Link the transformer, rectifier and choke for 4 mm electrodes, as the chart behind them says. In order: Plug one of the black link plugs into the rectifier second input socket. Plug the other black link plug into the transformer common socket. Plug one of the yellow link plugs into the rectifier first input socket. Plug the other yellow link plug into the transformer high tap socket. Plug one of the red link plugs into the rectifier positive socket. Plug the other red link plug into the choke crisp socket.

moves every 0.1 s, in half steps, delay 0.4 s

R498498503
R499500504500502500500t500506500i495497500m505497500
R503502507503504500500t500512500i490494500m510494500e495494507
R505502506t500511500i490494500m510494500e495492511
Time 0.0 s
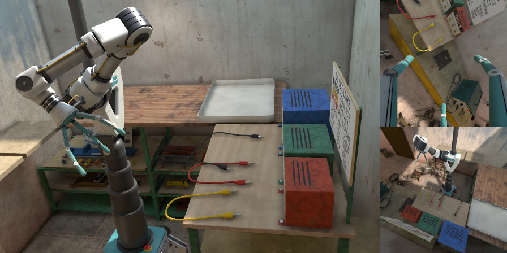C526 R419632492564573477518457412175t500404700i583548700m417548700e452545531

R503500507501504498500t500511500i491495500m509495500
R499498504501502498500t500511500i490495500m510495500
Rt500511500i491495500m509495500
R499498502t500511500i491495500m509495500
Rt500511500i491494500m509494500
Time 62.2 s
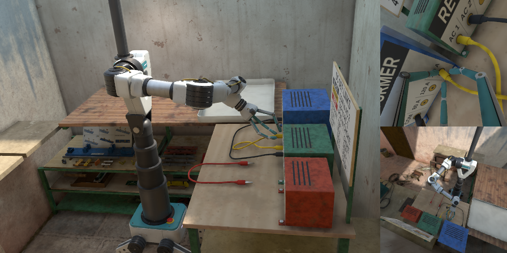C526 R581698620571568481435574518036t500477699i521512699m479513699e496614556

R407502400505496521500
R407502400505496521500e396486402
R407504400504496522500e391484408
R407506400502498521500e388486416
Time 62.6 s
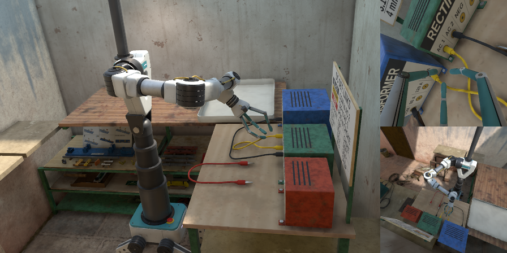C526 R568694611565574483428567518037t500475699i521513699m478513700e489610545

R421522415502498518500e400498430
R441550438502498514500e429518455
R465564466e463528479
R483564486
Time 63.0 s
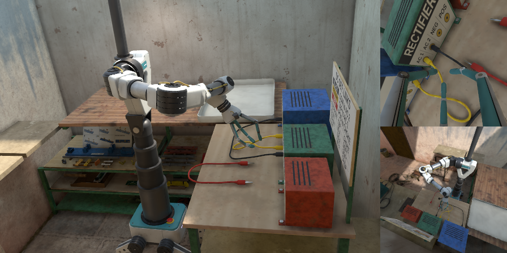C526 R552695594556582487420558519038t500475699i521513699m478513700e472607529

R493548495
R495534497
R495522489
R493512478
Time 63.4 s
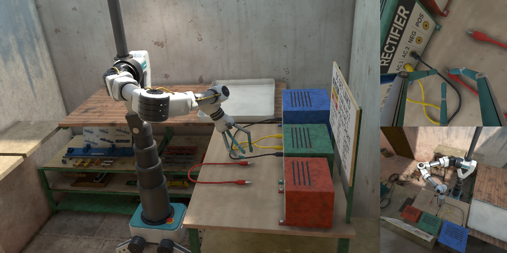C526 R540703582549587489415550519038t500475699i521513699m478513700e459610521

R492504470
R491500464m501500500
R488500465500502497500
R484500474497502493500m506502499
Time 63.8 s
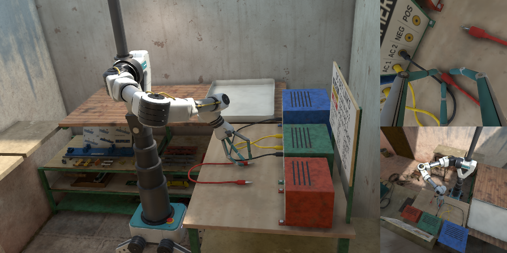C526 R540709581549587489415550519038t500475699i521513699m478513700e459612521

R476496485494502484500m510502499
R467492501491500474500m512503499e469512488
R462488512491500471500m510505500e474512489
R465484519492500473500m508507500
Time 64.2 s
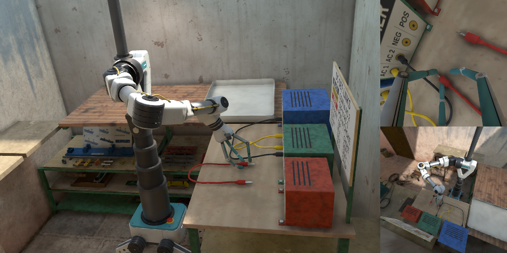C526 R539709577549586490416550519042t500475699i521513699m470510700e454612518

R474486516495500479500m505508501
R486490512498500486500m500503501
R494492508m496499500
Rm495498500
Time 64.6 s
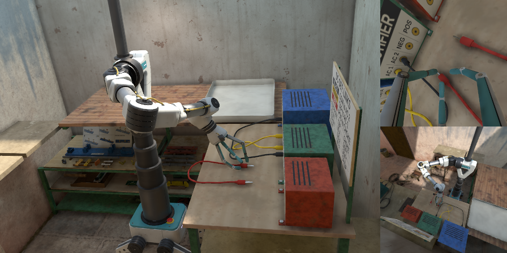C526 R535707575559580487422560517036t500475699i521513699m479508698e449613516

hold
hold
hold
hold
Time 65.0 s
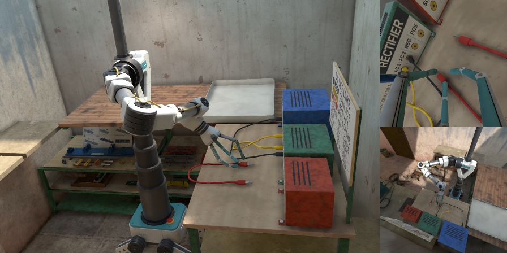C526 R533705577566574486428567516036t500475699i521513699m482514699e447615515

R508500520500504500500
R517506534500506500500t500507498i491494497m509494497
R523516536500506500500t500501500i498499500m501499500
R521528525t500503500i495497499m505497499
R515530506t500513497i484491495m515491495e518514513
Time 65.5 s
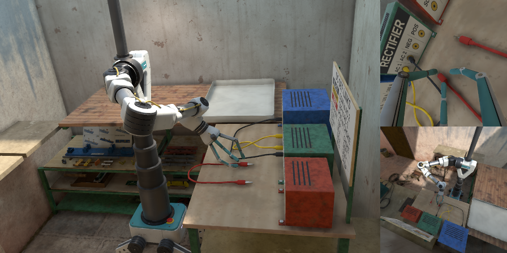C526 R533705577566574485428568516037t500475699i521513699m478513699e447615515

R507530493t500501500i499499500m501499500
R502520484t500495502i508504503m493504503
R497516476t500497502i505505503m495507503
Rt500503501i502502501m498506502
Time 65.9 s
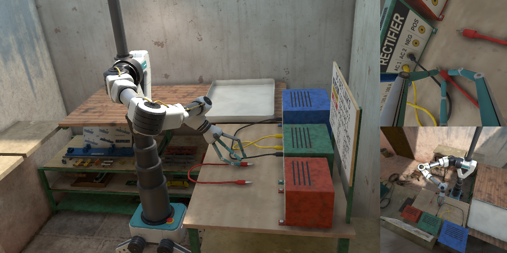C526 R536708581565574484428567518029t500478699i517510698m482510698e455618519

R496504485t500504500m501506501
R502488484497502500500t500504500m502507501
R509472477497502498500t500506498i491495497m513501498
R523456457496500495500t500515494i478487492m527493493
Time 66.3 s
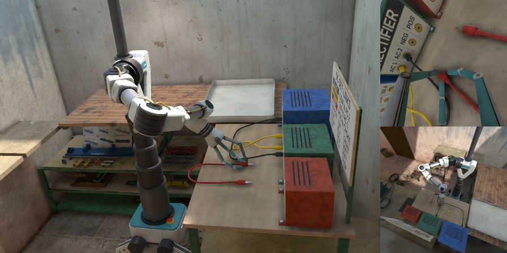C526 R537711580566574484429568518028t500480699i517509699m479505698e455619519

R536450435496498492500t500520492i472484488m533487489
R549454417497498490500t500518493i478487490m524488490e440470474
R559466407497498490500t500517494i479488490m520490491e443476477
R564480413497498490500t500491504i509505505m493505505e458484483
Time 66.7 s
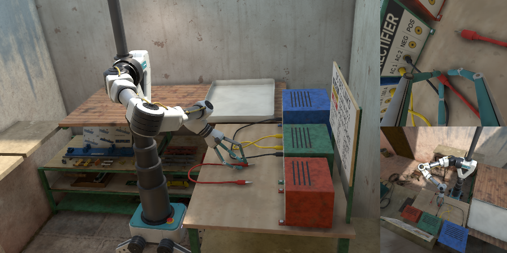C526 R537710578566573484429568518023t500487699i515508699m477508699e452618517

R568488425499498492500t500490504e479490492
R564492447499498492500e497492498
R558496467497498493500
R538498485t500500501i501500500
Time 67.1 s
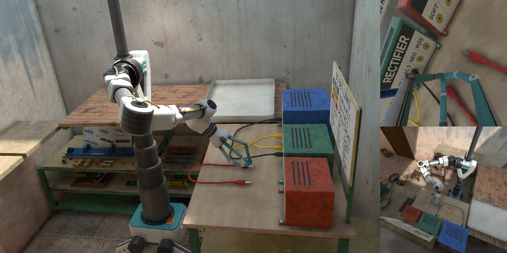C526 R546703563570570483432572516000t500495696i503503696m495502695e443613513

R521500495t500501500
R507498500
hold
hold
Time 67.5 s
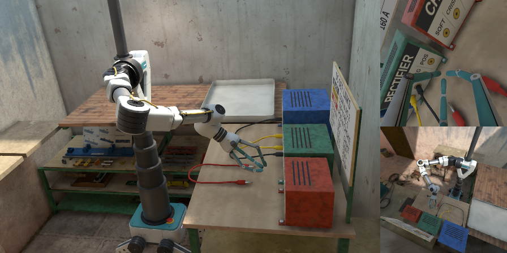C526 R555702554572567483435574515015t500486699i512507700m488507699e443612514

hold
hold
R498474503t500494500i505503500m495503500
R494454508502502501500t500488500i510506500m490506500
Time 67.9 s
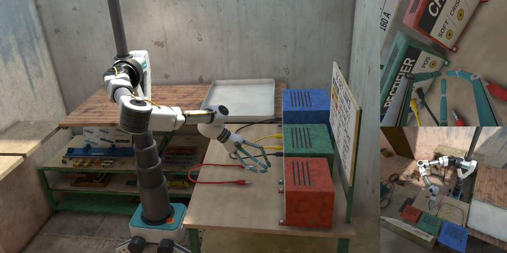C526 R558702553573566483435575514014t500487699i512507700m488507699e445612514

R476444527502506504500
R453454553503508507500
R429480580503510510500e515494506
R416508595503510510500e532504513
R411532598503510510500e547516521
R414548594501510508500e554528524
